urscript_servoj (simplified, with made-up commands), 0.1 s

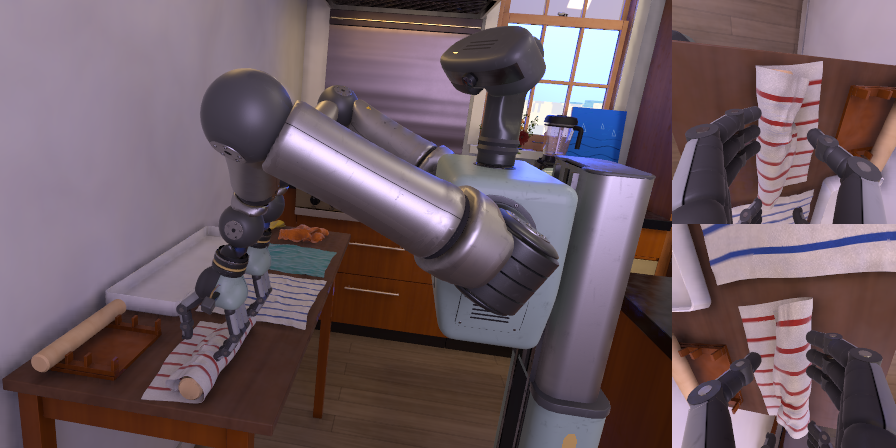R joints 120 22 -122 114 -61 4 -1, 524 -95 87, 24 0 -97, -97 0 -24, 52, tips 0 -36 145, 23 33 147, 0 34 147, -23 34 147. L joints 119 17 -121 113 -61 3 3, 523 67 87, 25 0 -97, 97 0 25, 54, tips 0 36 145, 23 -34 147, 0 -35 147, -23 -35 147. Torso joints 684. Base. Camera 210 829 545, 12 -96 -27, -99 -14 8
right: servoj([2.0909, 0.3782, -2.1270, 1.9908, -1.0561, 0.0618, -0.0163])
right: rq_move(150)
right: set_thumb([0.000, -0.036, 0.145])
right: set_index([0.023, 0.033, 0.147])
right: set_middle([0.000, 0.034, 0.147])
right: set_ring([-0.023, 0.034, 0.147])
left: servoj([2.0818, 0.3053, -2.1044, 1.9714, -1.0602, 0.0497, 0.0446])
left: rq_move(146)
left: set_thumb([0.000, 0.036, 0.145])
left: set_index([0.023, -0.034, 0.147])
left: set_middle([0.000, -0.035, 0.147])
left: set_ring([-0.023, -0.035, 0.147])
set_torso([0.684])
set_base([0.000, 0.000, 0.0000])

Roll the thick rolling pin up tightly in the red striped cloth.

right: servoj([2.1149, 0.3881, -2.1225, 2.0702, -1.0640, -0.0411, 0.0438])
right: rq_move(193)
right: set_thumb([0.000, -0.024, 0.145])
right: set_index([0.023, 0.021, 0.147])
right: set_middle([0.000, 0.022, 0.147])
right: set_ring([-0.023, 0.022, 0.147])
left: servoj([2.1063, 0.3138, -2.1010, 2.0505, -1.0690, -0.0525, 0.1064])
left: rq_move(189)
left: set_thumb([0.000, 0.024, 0.145])
left: set_index([0.023, -0.022, 0.147])
left: set_middle([0.000, -0.023, 0.147])
left: set_ring([-0.023, -0.023, 0.147])
set_base([0.000, 0.000, 0.0001])
